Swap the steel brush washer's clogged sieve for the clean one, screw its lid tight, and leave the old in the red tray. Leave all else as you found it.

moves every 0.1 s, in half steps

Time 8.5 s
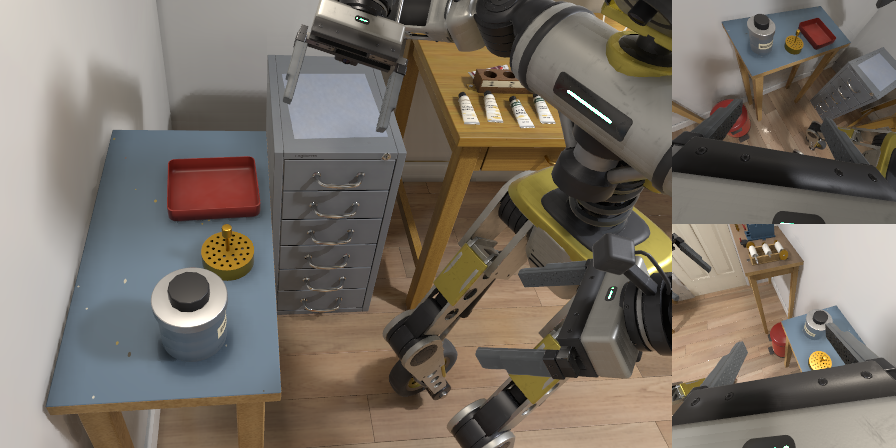C546 R511604392482558421402480508110e516617492 L557620333439567541553497585110e636637296

hold
B505500500
B518500500
B532500500
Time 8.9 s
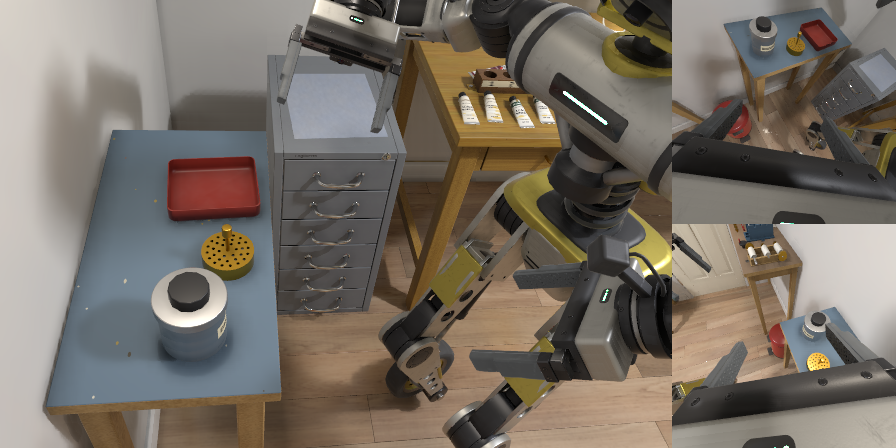C546 R509604391481558420402480508110e513617491 L555620332438567541553498585110e634637295

B538500500
B532500500
B516500500
hold
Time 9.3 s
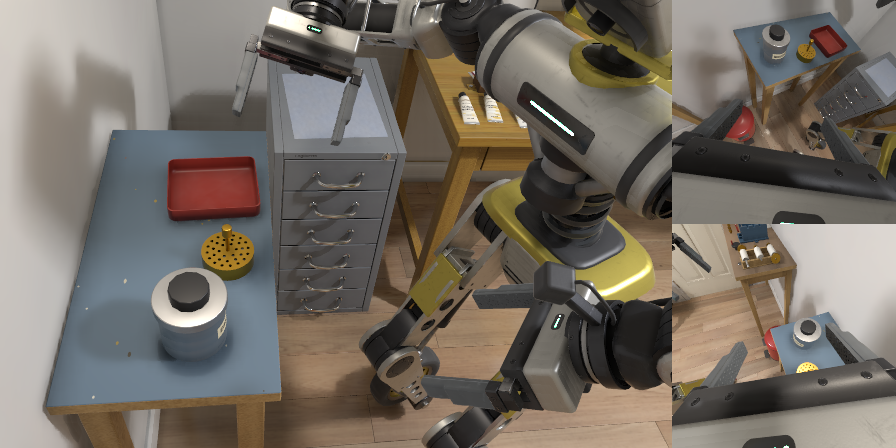C546 R497604384482558421402480508110e502617484 L543620325439567541553497585110e623637288

hold
hold
hold
hold
hold
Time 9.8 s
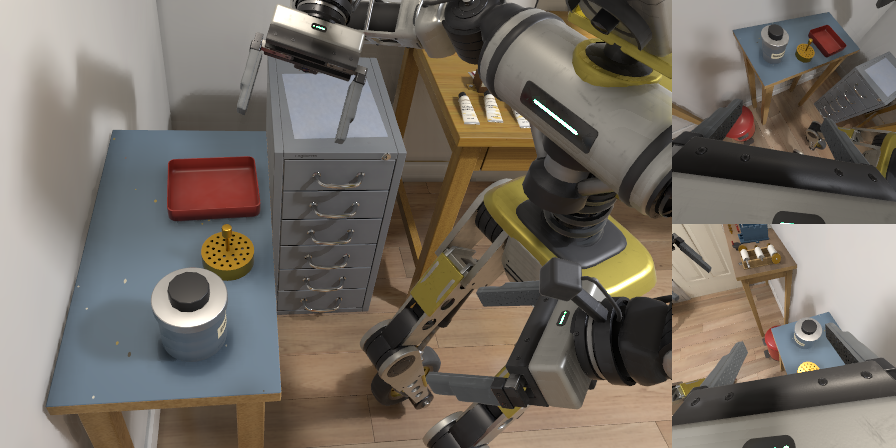C546 R498604385482558421402480508110e503617485 L544620326439567541553497585110e623637289

R498506492499504487500 L491506499
R497512483501510471497 L480512498501498503500
R493520468503518451500 L467518494501498506500
R494526457505526433500 L459522493503496507500
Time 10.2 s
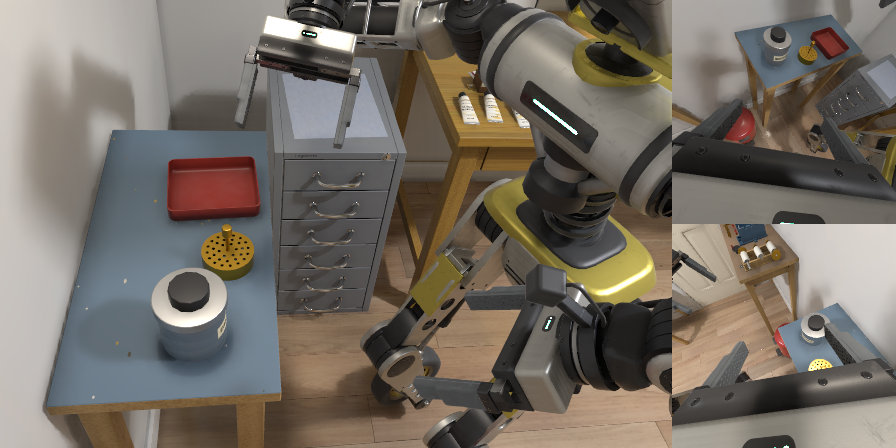C546 R498606383486560422401494513107e501619480 L541622326437566541553498585110e622639290

R495532448510532422500 L447528492504496508500
R497534444515538418495 L440532492503494509500
R502536445522542420500 L435536492504494512500
R503536446527544426500 L433536495505492513500
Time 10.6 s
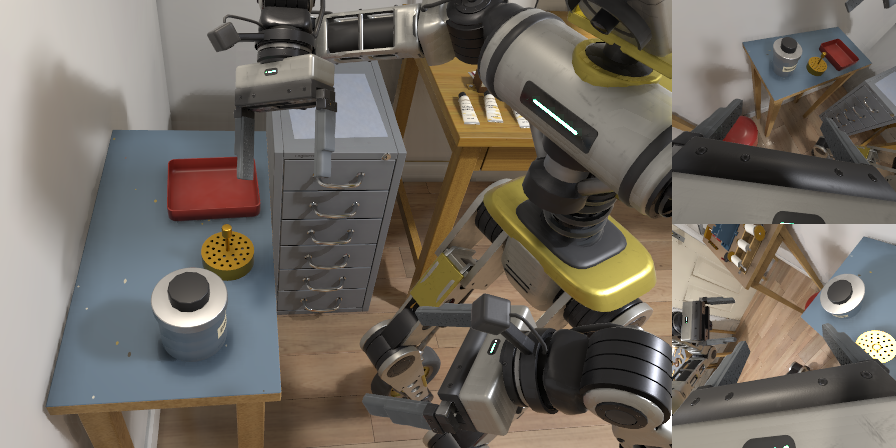C546 R497613371505570428420545538102e495621464 L530628324432562540550498587110e619644294

R503536451534548431500 L436538502505492513500
R501538452537552436495 L435540509504492515500
R501540457541556441500 L438540515506492516500e481540545
R497542462544558448497 L441538522506492516500
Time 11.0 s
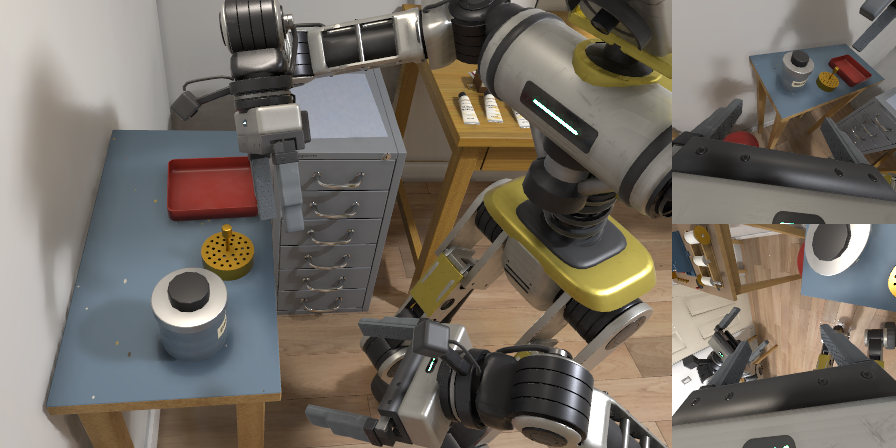C546 R497622360521581446476558577097e493619448 L514637325423551539545500589110e614652301

R492542470548562455500 L446538533506492516500
R486542475550566464500 L451538542506494516500
R478542482549572471500 L455536547507494515500
R470540487548576477495e497468462 L459536549507494515500
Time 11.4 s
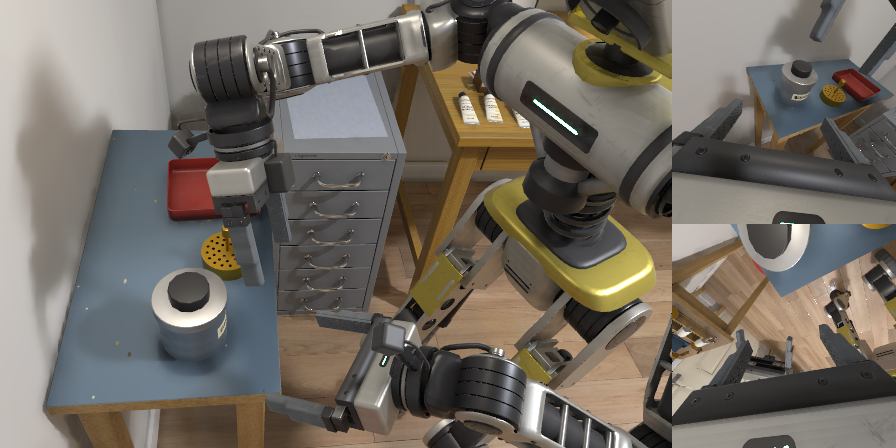C546 R495631354524591466531526591094e492616436 L503645333417541537541501591110e612659312

R460538494546578486500e498466467 L459536552507494515500
R451534500543580494500e496456471 L461532553505494513500
R445530506540582499500e498460474 L459530549505496511500
R437524510535582505496e502472472 L459530545506496509500
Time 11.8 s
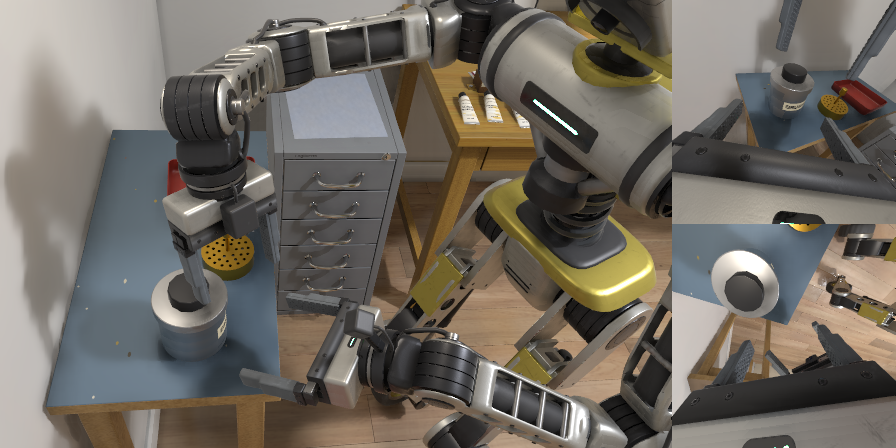C546 R485639354516597484579497561089e492607429 L494653344412531535537501593110e609665323

R433518512531582512500 L466522532504496508500
R432512514526578515500 L475514522501498506500
R448504512517558514500 L482506512501500503500
R467502509510536510500 L487504505502500501500
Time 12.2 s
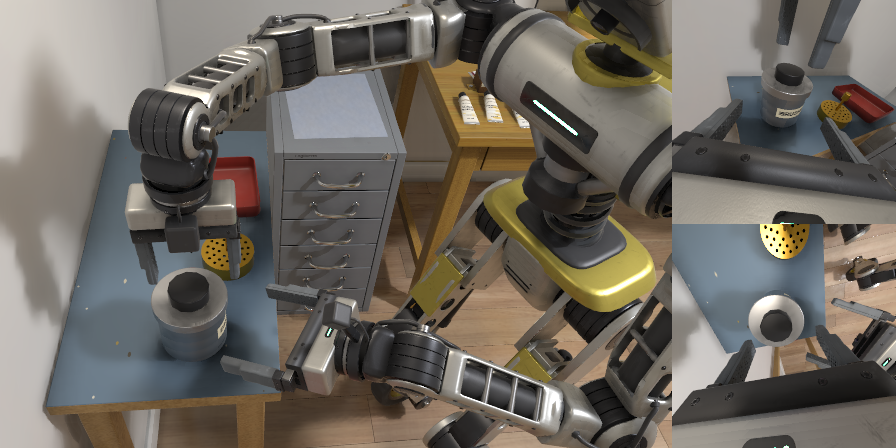C546 R472641356504600497599497515085e493603424 L489656350410527535536501593110e606666329

R482500505504518505500 L493502503
R493500500501508503500
L499500502
R500500500
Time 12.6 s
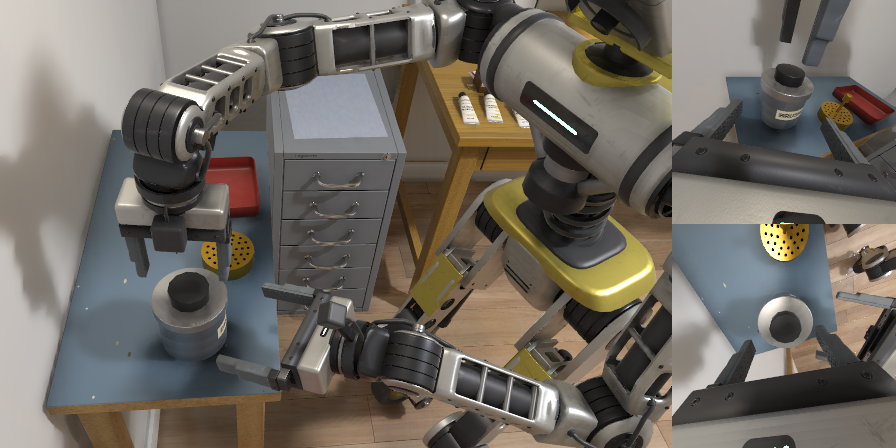C546 R469641357500600500600500502085e493603423 L487656350410526535536500593110e605666329

hold
hold
L492508502
L481514506
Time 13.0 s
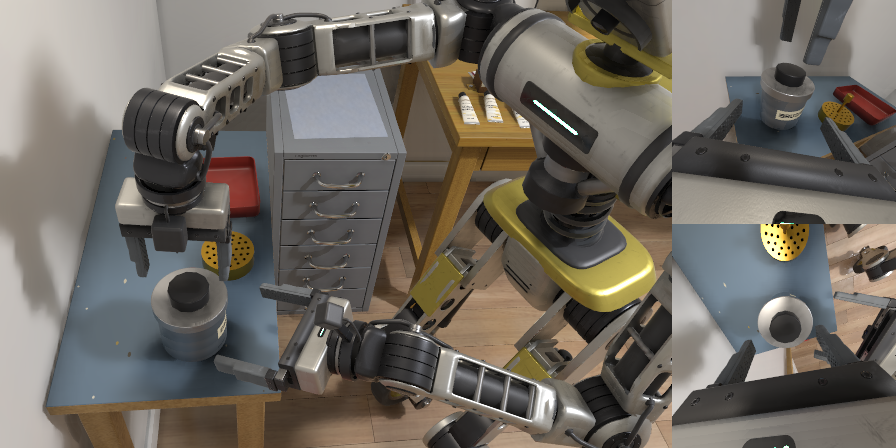C546 R469641357500600500600500502085e493603423 L486658350410526535536500593110e604666330

L463522515
R500502500500500500488 L448526522
R503512499 L438524525
R503526499500500500492 L437518524
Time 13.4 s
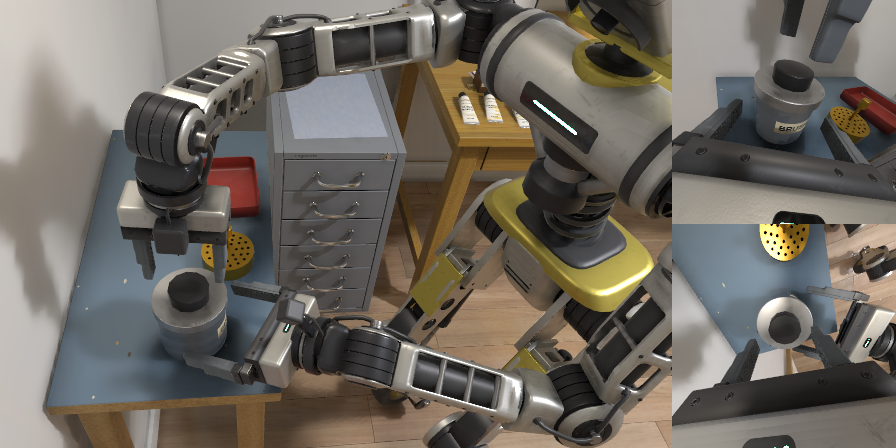C546 R470643357500600500600500502072e493603423 L475662355410526535536500593110e596665333

R503538499 L446514521
R500544500 L460512516
R500534500 L473510511
R500522500 L484504506
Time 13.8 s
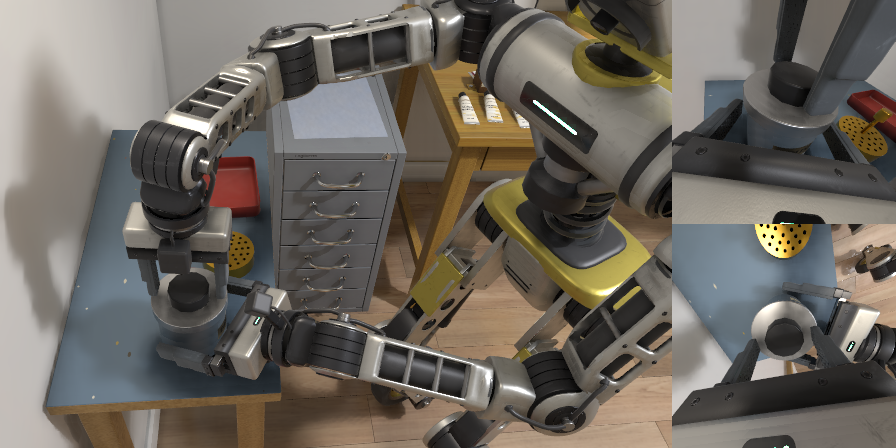C546 R470650357500600500600500502072e493607424 L467665358410526535536500593110e588662335

R500510500 L492502502
hold
hold
R500500500500502500460 L500498500500500500460
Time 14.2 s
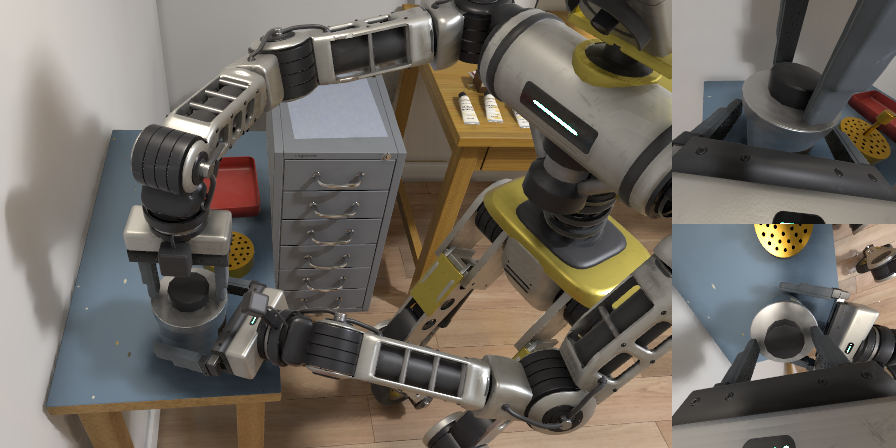C546 R470652357500600500600500502071e493608424 L466665358410526535536500593110e587662335

R500500500500502500460 L500500500500500500460
R501500498500500500460 L500500500500500500460
R500500500500500500490 L500500500500500500490
R500500500500500500490 L500500500500500500490
R500500500500500500490 L500500500500500500490
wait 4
R500500500500478500500
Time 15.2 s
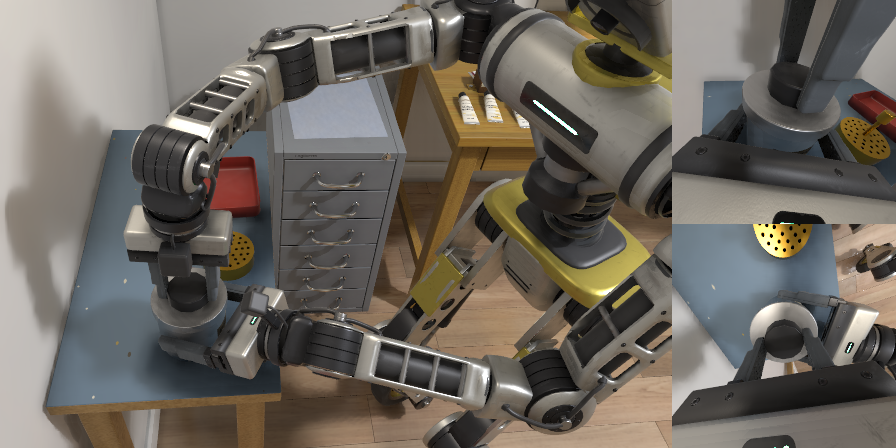C546 R470652357500600500600500503050e493608424 L466665358410526535536500593087e587662335

R500500500500452500500
R500500500500420500500
R500500500500398500500
R500500500500388500500
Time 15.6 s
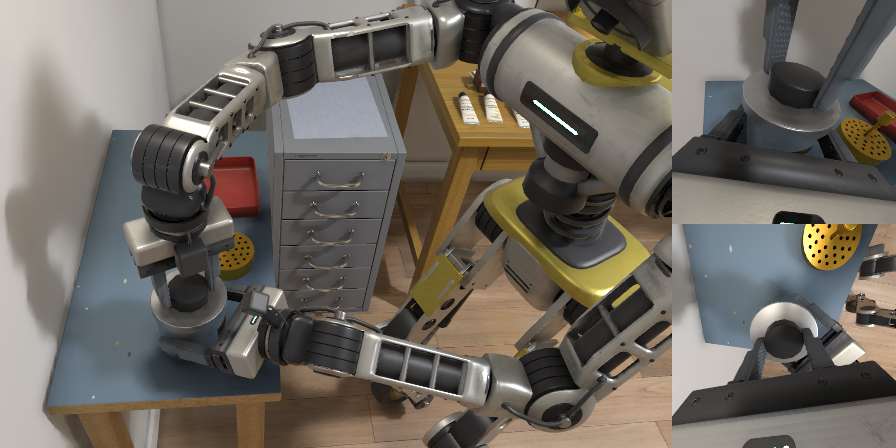C546 R470652357500600500581500559050e493607424 L466665358410526534535500594087e587662336

R499500502500386500500
R499500502500388500500
R499500502500388500500
R498500499500388500500
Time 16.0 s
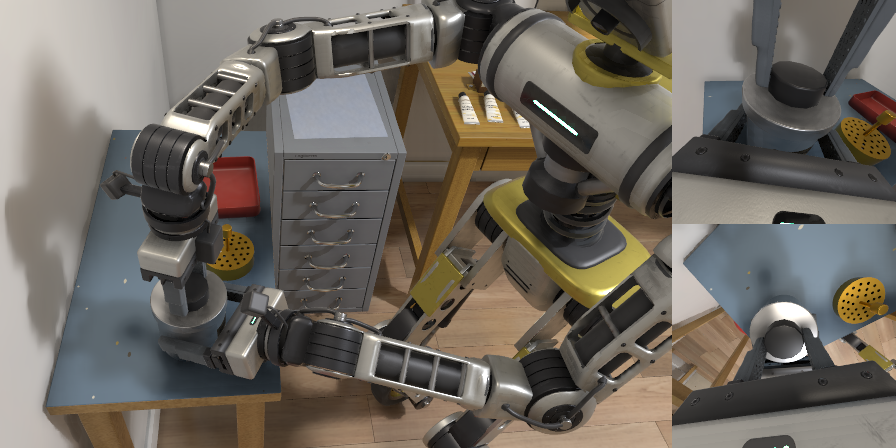C546 R470651357500600500512500599050e493605425 L466665358410526534536500593087e587662336

R498500499499388502500
R498500499499388502500
R498500499499388502500
R498500499499388502500
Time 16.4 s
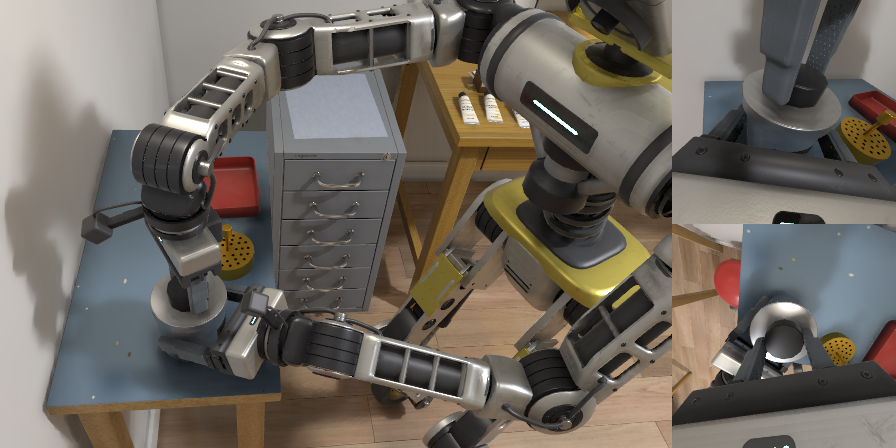C546 R470651357500600500435500576050e493603425 L466665358410526534536500593087e587662336

R498500499500388500500
R498500499500388500500
R499500497499388502500
R499500497497388501500
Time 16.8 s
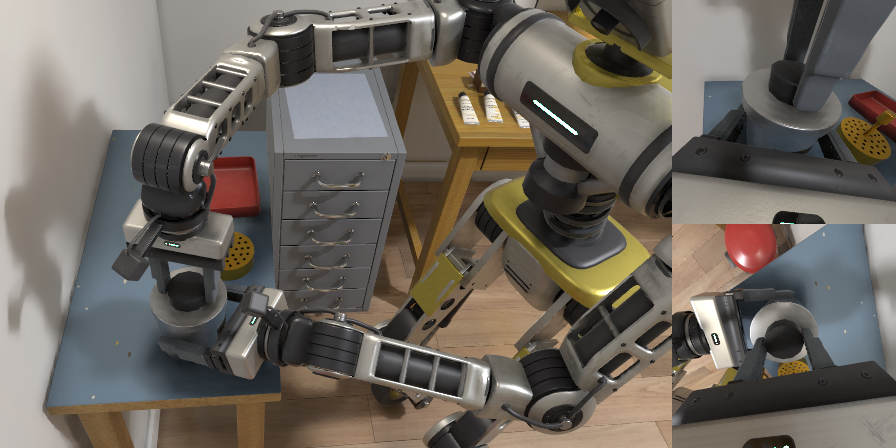C546 R470651357500600500400500505050e492602425 L466665358410526534536500593087e587662336

R499500497498388499500
R499500497500388500500
R499500497500388500500
R501500498500388500500
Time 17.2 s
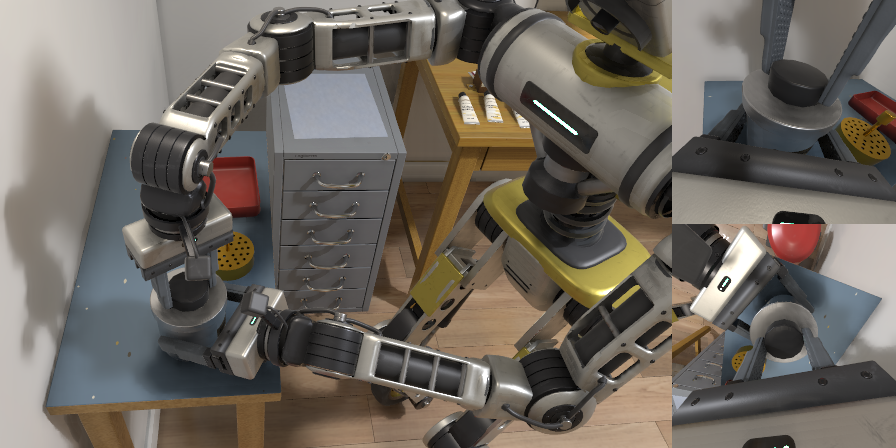C546 R469651357500600500428500430050e492601425 L466665358410526534536500593087e587662335

R501500498500388500500
R501500498500388500500
R501500498500388500500
R501500498500388500500
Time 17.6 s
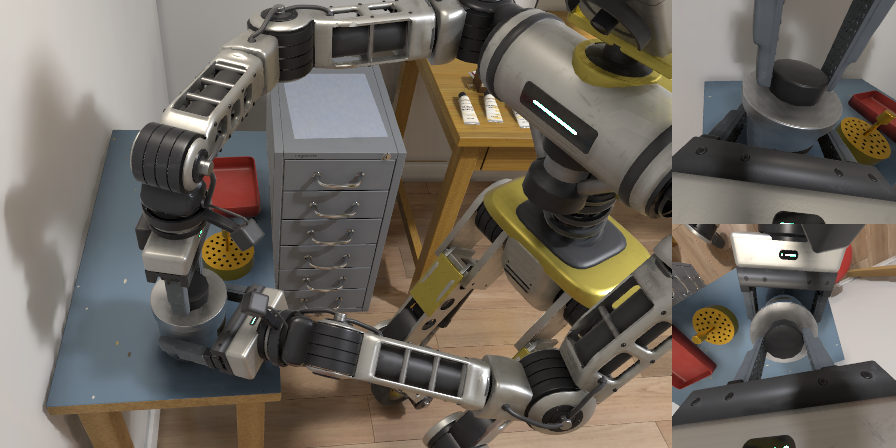C546 R469651357500600500502500400050e492600425 L466665358410526535536500593087e587662335

R501500498500388500500
R503500499500388500500
R503500499500392500500
R503500499500414500500
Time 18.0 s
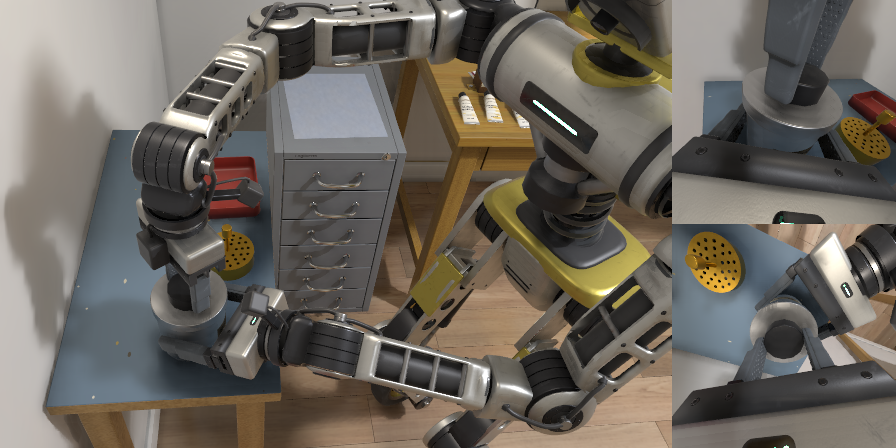C546 R470651357500600500572500431050e492599425 L466665358410526535536500593087e587662335

R500500500500440500500
R500500500500466500500
R500500500500486500516
hold
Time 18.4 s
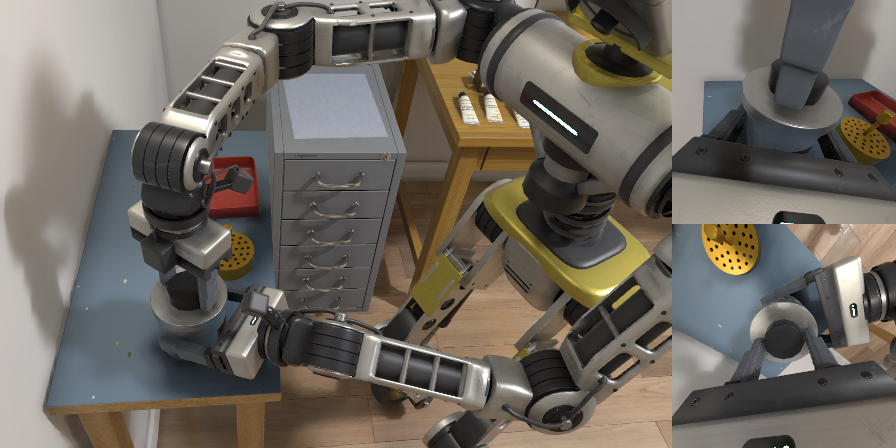C546 R470651357500600500585500448066e492599425 L466665358410526535536500593087e587662335

hold
R500500500500500500500
R500500500500504500500
R500500500500522500500
R500500500500548500500
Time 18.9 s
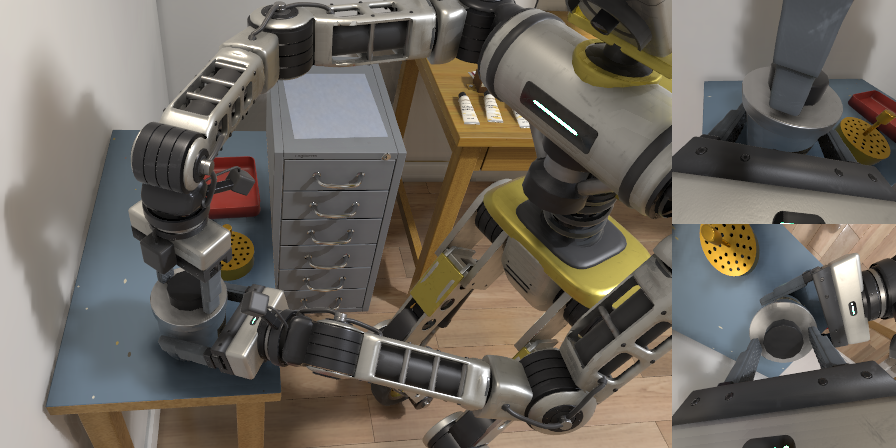C546 R470651357500600500582500442066e492599425 L466665358410526535536500593087e587662335

R500500500500578500500
R500500500500600500500
R500500500500612500500
R500500500500614500500
